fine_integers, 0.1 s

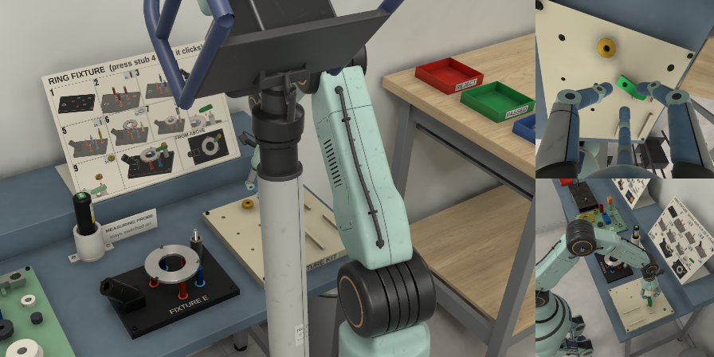R 496 -136 64, 7 -11 -99, -26 -96 9, 40, tips 0 -28 147, 24 14 146, -24 14 147. Base. Camera -555 562 978, 69 -45 -57, -53 -85 2
49647,-13638,6440,30174,-3876,1261,4014,0,-2840,14670,2431,1376,14646,-2419,1385,14676,0,0,0

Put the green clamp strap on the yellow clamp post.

49807,-14184,4739,29763,-5530,842,4041,0,-2851,14658,2438,1378,14641,-2503,1441,14668,-3,-10,0
